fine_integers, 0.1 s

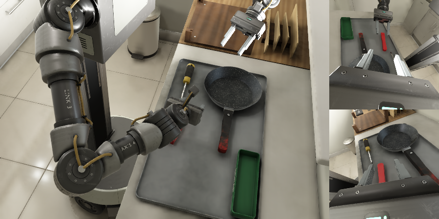R 402 -75 115, 3 86 -52, 100 -2 2, 57. L 447 146 220, -22 -82 -53, -97 26 0, 60. Base. Camera 588 -800 941, -24 61 -76, 90 43 6
40247,-7533,11480,-16093,-16006,-9310,5654,44653,14579,22035,13566,-17657,7491,6018,0,0,0

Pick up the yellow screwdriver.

37726,-1770,10866,-16107,-17094,-8186,5654,44654,14581,22038,13573,-17647,7503,6018,3,0,0
